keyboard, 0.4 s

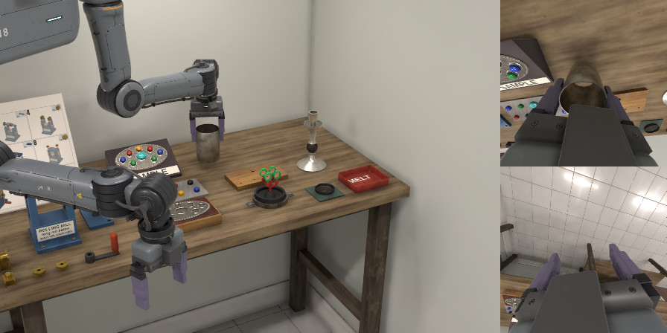R -178 843 1121, 0 100 0, -61 0 -79, 94. L -135 903 1962, 0 100 0, 100 0 9, 74. Base. Camera 1009, 0 46 89, 100 1 0

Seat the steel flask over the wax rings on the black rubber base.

L> d25 r75 s28 x10
